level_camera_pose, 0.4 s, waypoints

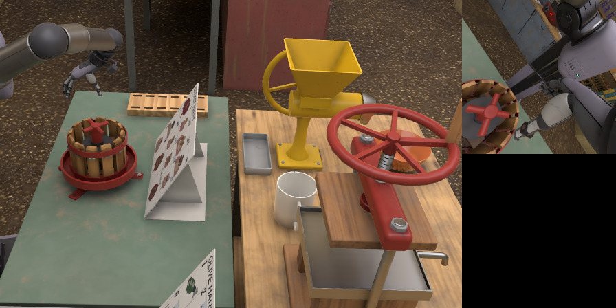R -408 918 1484, 0 100 0, -98 0 -21, 81, tips 13 -11 103, 18 89 104, 3 89 105, -10 90 103. Base. Camera 1225, 4 60 80, 100 -6 0
R398730621500600500402500479081t500500500i500500500m500500500r500500500 B500500500

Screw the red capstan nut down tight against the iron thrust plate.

done
